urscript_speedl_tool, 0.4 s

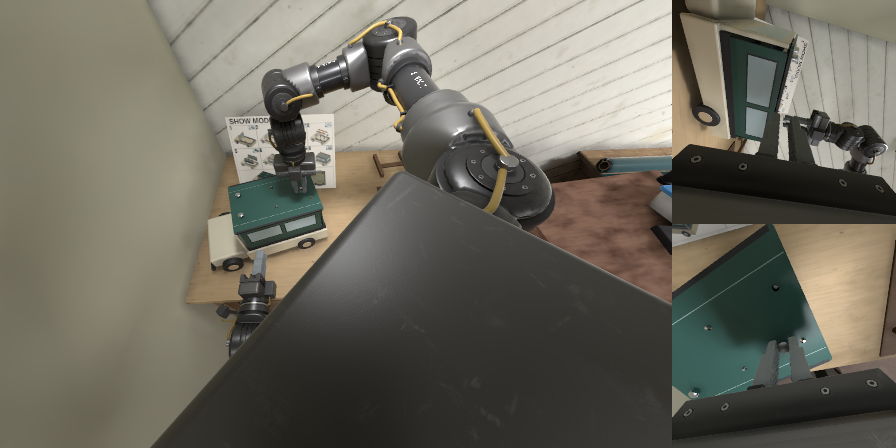R -112 549 484, 1 100 -1, 100 -1 7, 15. L -203 574 261, -7 7 100, -3 -100 6, 13. Base. Head -52 57. Camera 791, 0 84 54, 100 0 0

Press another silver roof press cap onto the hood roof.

speedl(in_tool([0.077, -0.192, -0.012, 0.01, 0.01, 0.02]), a=5) # right
rq_move(255) # right
speedl(in_tool([0.000, 0.000, 0.000, 0.00, 0.00, 0.00]), a=5) # left
rq_move(225) # left
set_base([0.000, 0.000, 0.000])
set_head([0.00, 0.00])
